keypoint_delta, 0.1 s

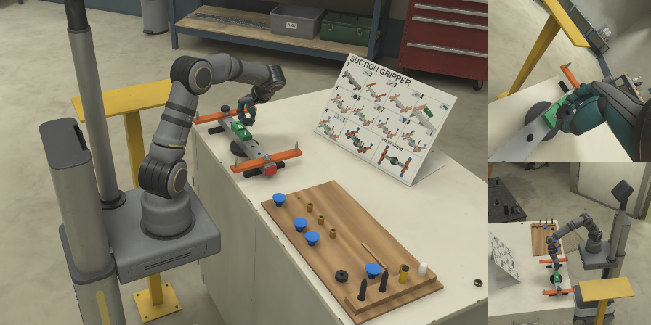R 14 861 1466, 0 100 -1, -62 1 78, 24, tips 13 20 105, 21 56 106, 5 57 106. Base. Camera 1885, 0 57 82, 100 -1 0

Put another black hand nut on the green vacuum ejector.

R493511514491501513509500489t501516496i499491498m500492497 B500500500
